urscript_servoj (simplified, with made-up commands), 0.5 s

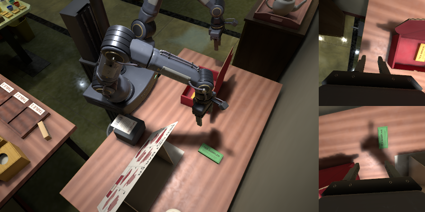R joints -16 33 -9 90 -20 53 33, 532 -173 179, 14 -1 -99, -25 -97 -3, 76. L joints -8 20 -24 104 -12 43 -10, 464 318 162, 17 -1 -99, -5 -100 0, 36. Torso joints 498. Base. Camera 580 -652 955, -27 49 -83, 91 40 -7
right: servoj([-0.2781, 0.5767, -0.1612, 1.5750, -0.3557, 0.9302, 0.5787])
right: rq_move(80)
left: servoj([-0.1437, 0.3575, -0.4217, 1.8206, -0.2058, 0.7467, -0.1790])
left: rq_move(171)
set_torso([0.498])
set_base([0.000, 0.000, 0.0000])

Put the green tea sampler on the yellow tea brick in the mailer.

set_base([0.009, -0.001, 0.0078])
